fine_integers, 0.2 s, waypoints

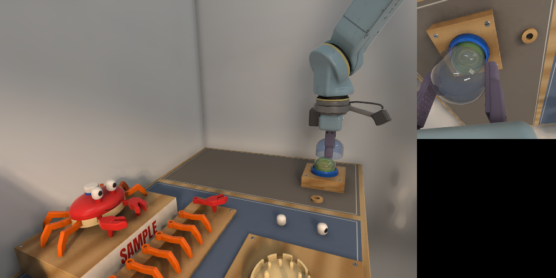R 378 -218 89, -1 0 -100, 0 100 0, 56. Camera 347 394 303, 45 -84 -29, -89 -46 -6
37758,-21777,8876,-52,-31354,-18,5613

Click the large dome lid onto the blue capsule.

37863,-21774,8739,-44,-31365,-13,5091
